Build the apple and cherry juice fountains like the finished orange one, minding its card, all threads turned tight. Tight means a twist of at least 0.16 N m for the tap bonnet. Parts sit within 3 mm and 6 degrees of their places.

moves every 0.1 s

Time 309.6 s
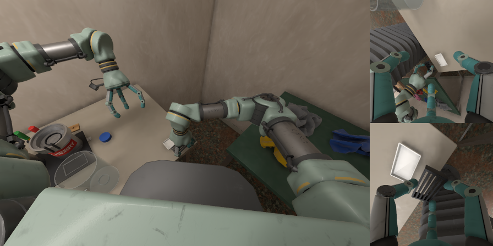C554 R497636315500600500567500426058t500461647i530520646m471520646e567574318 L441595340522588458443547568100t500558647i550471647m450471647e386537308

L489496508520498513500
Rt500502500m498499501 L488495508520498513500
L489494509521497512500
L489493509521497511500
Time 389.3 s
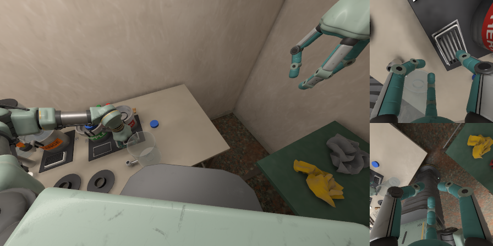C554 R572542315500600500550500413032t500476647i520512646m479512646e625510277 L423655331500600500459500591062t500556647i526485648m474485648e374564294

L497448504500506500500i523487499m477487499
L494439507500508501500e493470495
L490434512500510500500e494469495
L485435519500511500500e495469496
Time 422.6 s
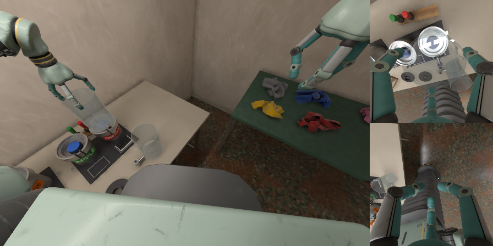C554 R573543315500600500550500413032t500476647i521512646m479512646e625511276 L384592352500600496544503590123t500575646i559469647m441469648e369533285

hold
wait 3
L501498498500500499500
L501499498
L501504498
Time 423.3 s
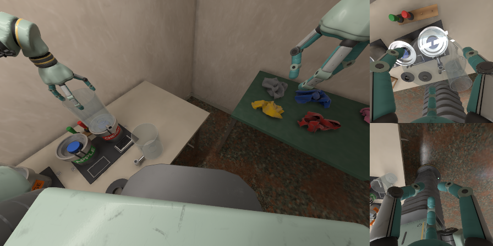C554 R573543315500600500550500413032t500476647i521512646m479512646e625511276 L384592352501600496544503590123t500575646i559469647m441469648e369533285

L501508498
L501508498
hold
hold
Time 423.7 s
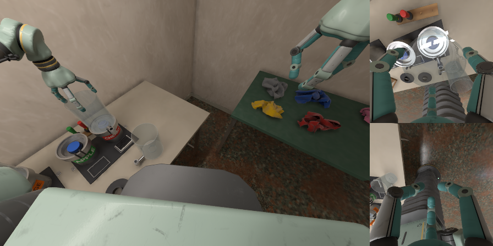C554 R573543315500600500550500413032t500476647i521512646m479512646e625511277 L384595352501600496544503590123t500575646i559469647m441469648e369534285

hold
Lt500487503i493508501m507508501
Lt500499500i500500501m500500501
L501497498t500501500i501499500m499499500
L501496498t500503500i502499500m498499500
L501492498t500503500i503499500m497499500
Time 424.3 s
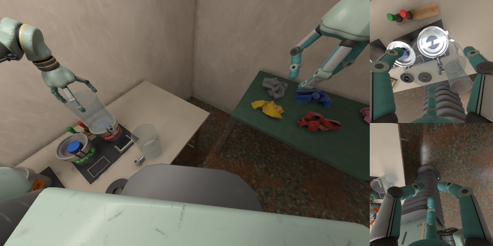C554 R573543315500600500550500413032t500476647i521512646m479512646e625511277 L383595352501600496544503590128t500577646i561467647m439467648e368534285

L501487498t500506500i508495500m493496500
L501482498t500503500i507494499m493495499
L501480499t500501500m495495499
L501484499t500498500
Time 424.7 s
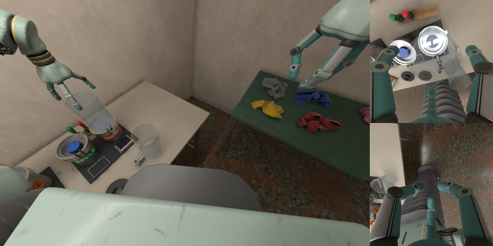C554 R573543315500600500550500413032t500476647i521512646m479512646e625511277 L383589352501600496544503590142t500581646i569461647m432461647e369533285

Li501498500
hold
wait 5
L500499499
hold
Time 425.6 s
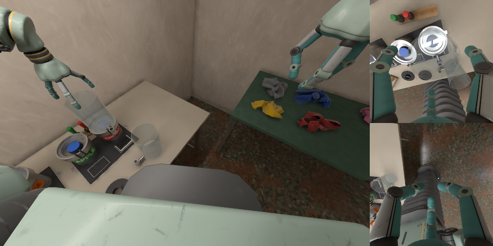C554 R573543315500600500550500413032t500476647i521512646m479512646e625511277 L383588352501600496544503590142t500580646i569460647m431461647e369532285

hold
hold
L502485491500499500500t500495501i496502500m503501500
L504473481500497500500t500487501i490506500m510505500
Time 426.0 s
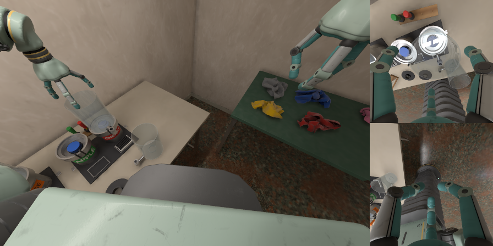C554 R573543315500600500550500413032t500476647i521512646m479512646e625511277 L383588352501600496544503590142t500579646i568460647m432461647e369532285

L506466464500496500500i490506500
L508469448500494500500t500491499i491506499m509505499
L509477436500493500500t500495499i491506499m509505499
L509484431500492500500t500496500i490506500m509506500
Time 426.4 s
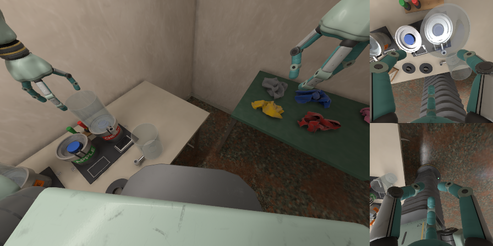C554 R572543315500600500550500413032t500476647i521512646m479512646e625511277 L386577335501600497537502593110t500565646i554469646m446469646e363532273

L509491429500491500500t500495500i489506500m510506500
L510495432500491500500t500493500i489506500m511506500
L508498444499492500500t500492500i489506500m510506500
L506499458499494500500t500491500i489506500m510506500
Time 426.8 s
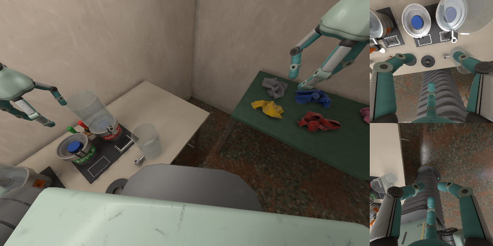C554 R573543316500600500550500413032t500476647i521512646m479512646e625511277 L389576314501600498528502596085t500556647i541477646m458476647e358544259

L504499469499495500500t500491500i495503500m509506500
L504499473499496500500t500492500i496502500m504502500
L504499474499496500500t500490500i497502500m504502500
L504499473499496500500t500499500
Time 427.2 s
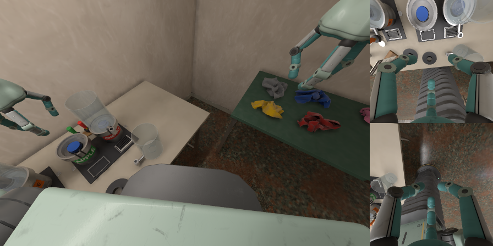C554 R573543316500600500550500413032t500476647i521512646m479512646e625511277 L390576306501600497524502597070t500546647i536479646m464479647e357550254

L502499470500496500500t500493499i489506498m512507497
L500499468500495500500t500495500i499501500m501501500
L499498466500495500500
L499498466500494500500t500497500
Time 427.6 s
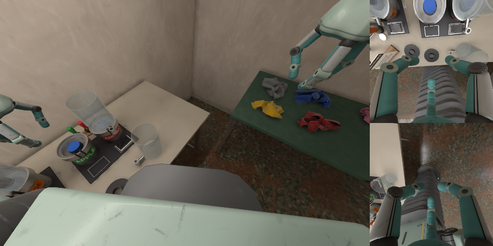C554 R573543316500600500550500413032t500476647i521512646m479512646e625511277 L390576295502600498517502598061t500540646i533482646m468482646e356551245

L495499458500493500500
L490501447500490500500t500499500i501499500m499499500
L481501438500489500500e510496420
L472501435500488501500e519488411
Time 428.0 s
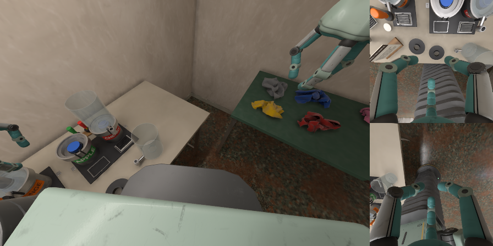C554 R573543316500600500550500413032t500476647i521512646m479512646e625511277 L385577277502600498506502600062t500539646i534481646m466481647e358552226

Re500501501 L463500439500487501500e528481410
L456500445500487501500e533476419
L450501453500487501500e535470432
L444501460500488501500
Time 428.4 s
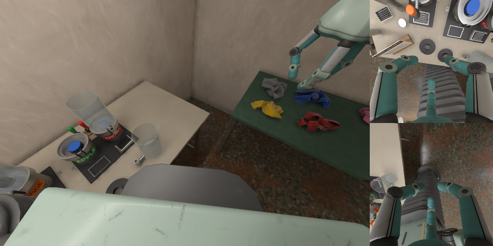C554 R573543316500600500550500413032t500476647i521512646m479512646e625511278 L372578261502600499493502600062t500539646i534481646m466480647e368545198

L440501467500488501500
L436501471501488501500
L434502474501488501500
L433504476500489501500e500494501
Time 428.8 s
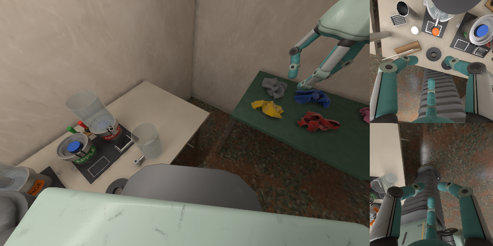C554 R573543316500600500550500413032t500476647i521512646m479512646e625511278 L348578250502600500477501597062t500539646i534481646m466480647e374539188

L434508477500490501500e494498509
L435512479500490501500e490502514
L437520479500490501500e489507515
L440526481500491502500e487510518
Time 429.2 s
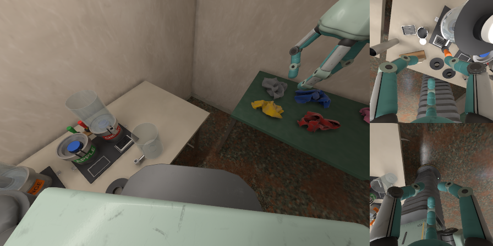C554 R573543316500600500550500413032t500476647i521512646m479512646e625511278 L326583243502600500465501594062t500539646i534481646m466480647e372538192

L448536483500492501500e487518518
L457545486500493501500e488527517
L471548491500495501500e490531513
Re500500501 L483545495500496501500e494530508
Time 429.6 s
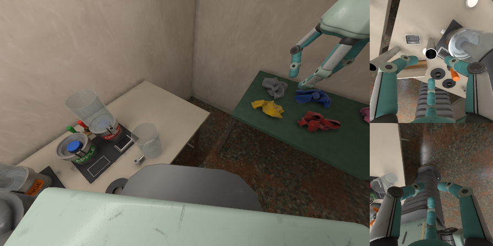C554 R573542316500600500550500413032t500476647i521512646m479512646e625511278 L312598238501600500458500591062t500539646i534481646m466480647e369545197

L493530498e498522504
L499516499e498511502
L501504500e500505501
hold
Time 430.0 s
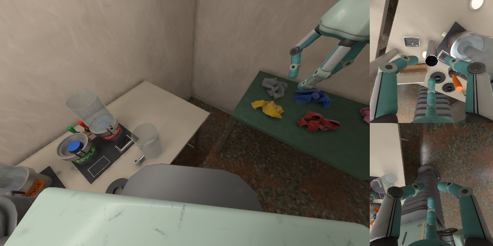C554 R573543316500600500550500413032t500476647i521512646m479512646e625511278 L311604238501600500457500590062t500539646i534480646m466480647e368550198

hold
hold
hold
hold
hold
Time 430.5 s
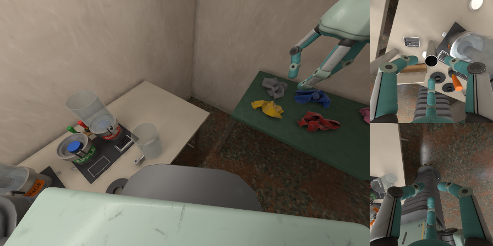C554 R573543316500600500550500413032t500476647i521512646m479512646e625511278 L310604238501600500457500590062t500539646i534481646m466480647e368551198

L507509498
L512520498500500501500
L512533498
L508538499
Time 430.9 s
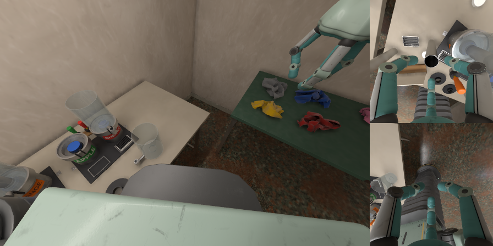C554 R573543316500600500550500413032t500476647i521512646m479512646e625511278 L312608238500600500457500590062t500539646i534481646m466480647e369555196

L504535499e503525500
L502528499
L501517499
hold
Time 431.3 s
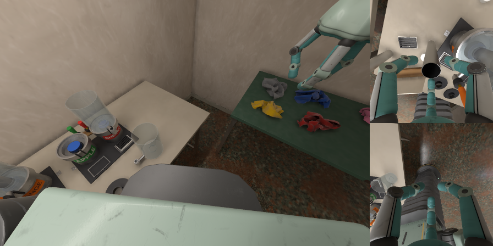C554 R573543316500600500550500413032t500476647i521512646m479512646e625511278 L314621238500600500457500590062t500539646i534481646m466480647e370562196

hold
hold
hold
hold
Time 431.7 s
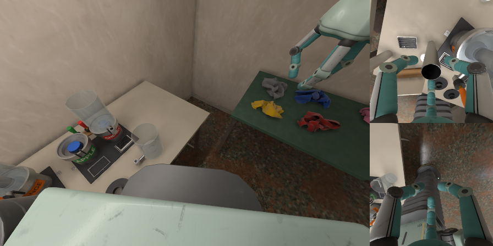C554 R573543316500600500550500413032t500476647i521512646m479512646e625511278 L314622238500600500457500590062t500539646i534480646m466480647e370562196

hold
Lt500495500i496502500m504503500
hold
Lt500495500i496502500m504503500
Lt500495500i496502500m505502500
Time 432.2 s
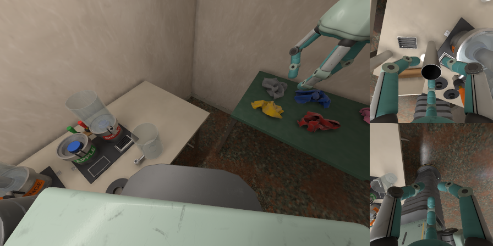C554 R573543316500600500550500413032t500476647i521512646m479512646e625511278 L314622238500600500457500590052t500533646i530483646m470483647e370562196

Lt500496500i496502500m505502500
Lt500496500i496502500m505502500
Lt500496500i496502500m504503500
Lt500496500i496502500m504503500
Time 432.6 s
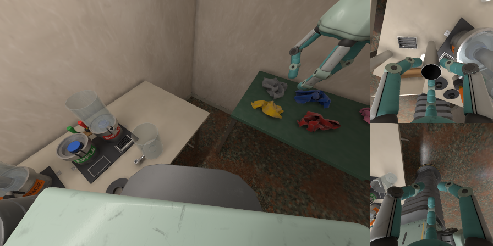C554 R573543316500600500550500413032t500476647i521512646m479512646e625511278 L314622238500600500457500590041t500528646i525485646m476486647e370562196

Lt500496500i496502500m504503500
Lt500496500i496502500m505502500
Lt500501500i496503500m500500499
Lt500496499i496503499m505503498
Lt500490496i488507495m513508494
Lt500487495i486508493m516509493
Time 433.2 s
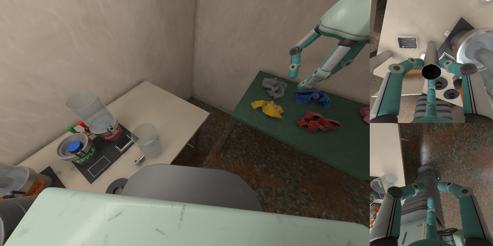C554 R573543316500600500550500413032t500476647i521512646m479512646e625511278 L314622238500600500457500590036t500526647i523487647m478487647e370562196

L501493499
L501484499i487507494
L501468499i486508494m515510493
L502453500i487507494m514509493e498474499
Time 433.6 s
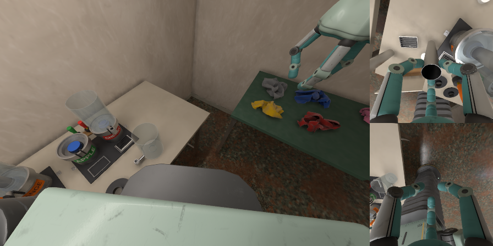C554 R573543316500600500550500413032t500476647i521512646m479512646e625511278 L314616238500600500457500590035t500525646i522487646m478488646e370560195

L503440500i486508494m515510493
L504432501t500486494i484509492m517511491
L506429503t500485493i482510491m519512490
L507428504t500484493m520512489e498455506
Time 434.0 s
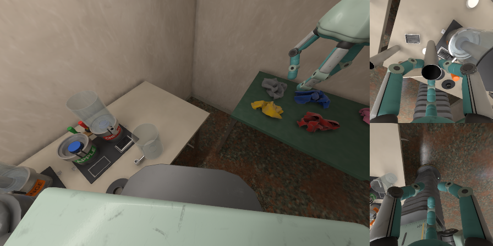C554 R573543316500600500550500413032t500476647i521512646m479512646e625512278 L315594239500600500457500590034t500525646i521487646m478488646e370547195

L509428506e501455507
L512429507m520513490e502457508
L515430510
L518430512
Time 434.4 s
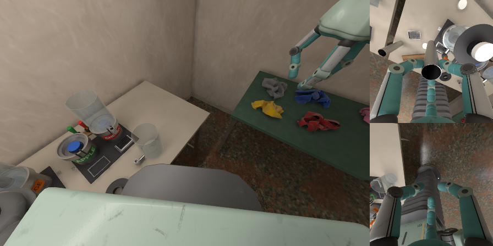C554 R573543316500600500550500413032t500476647i521512646m479512646e625511278 L319570242500600500457500590034t500525646i521487646m479488646e370531197

L523433515
L528436518
L535442523e509463511
L541449528
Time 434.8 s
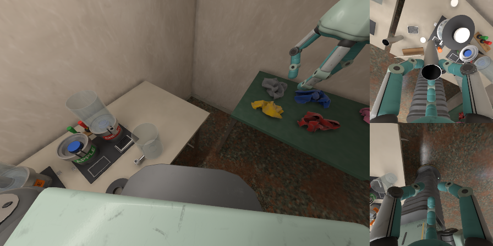C554 R573543316500600500550500413032t500476647i521512646m479512646e625511278 L328549249499600500457500590034t500525646i521487646m479488646e374515201

L547461533
L551472536
L554482539
L555489542
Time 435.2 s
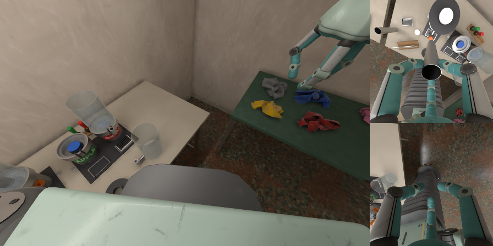C554 R573543316500600500550500413032t500476647i521512646m479512646e625511278 L345540262499600500457500590034t500525646i521487646m479488646e375509204

L554493545e492494524
L551494549e491492531
L547494552e491489538
L544494555e489491547
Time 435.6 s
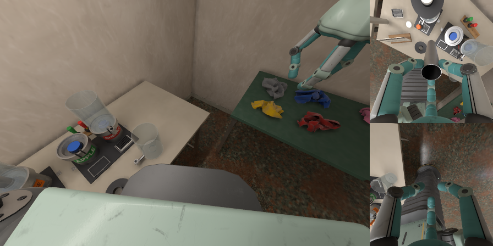C554 R573543316500600500550500413032t500476647i521512646m479512646e625511278 L362538279499600499457500590034t500525646i521487646m479488646e372507213

L540495558
L535495561
L530495563i482511490m519514489
L525495565
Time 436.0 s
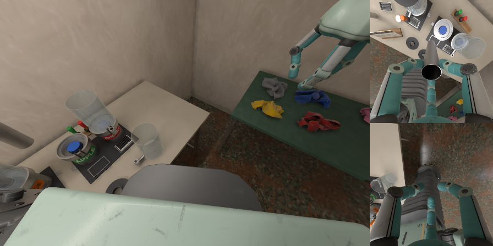C554 R573543316500600500550500413032t500476647i521512646m479512646e625511278 L373537300499600499457501590034t500525646i521487646m478488646e369504232

L522495566
L517494568
L515494569e518484567
L513494570e524485567
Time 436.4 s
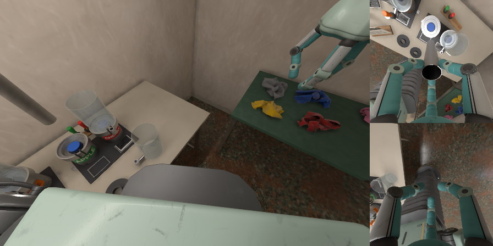C554 R573543316500600500550500413032t500476647i521512646m479512646e625511277 L379536323500600499457501590034t500525646i521487646m478488646e373498253

L512494569e528487567
L511494569e534489568
L510495563e535494564
L509495554e534498558
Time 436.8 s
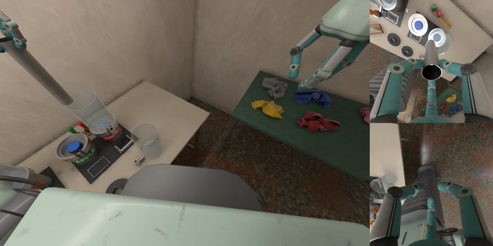C554 R573543315500600500550500413032t500476647i521512646m479512646e625511277 L383534346500600499457501590034t500525646i521487646m478488646e383494275

L507496538e527500543
L504496521
hold
hold
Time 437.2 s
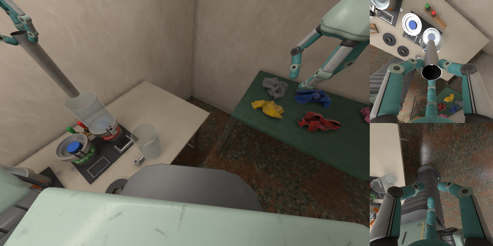C554 R572543315500600500550500413032t500476647i521512646m479512646e625511276 L384534353500600499457500590034t500525646i521487646m478488646e389494285

hold
hold
hold
hold
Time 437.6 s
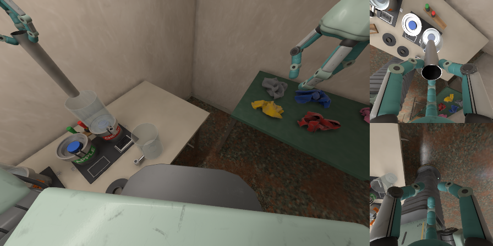C554 R573543315500600500550500413032t500476647i521512646m479512646e625511277 L384534354500600500457500590034t500525646i521487645m478488646e389494285

L501498499
hold
hold
Li483511491m520513489
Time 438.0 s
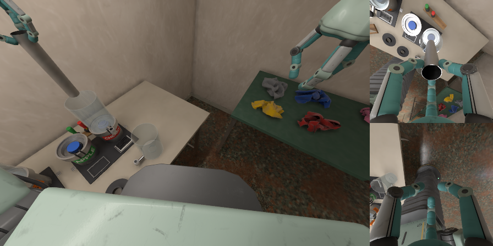C554 R572543315500600500550500413032t500476647i521512646m479512646e625511277 L384534354500600500457500590034t500525646i521487646m478488646e389494285

hold
hold
L501498498
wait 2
L501498497
hold
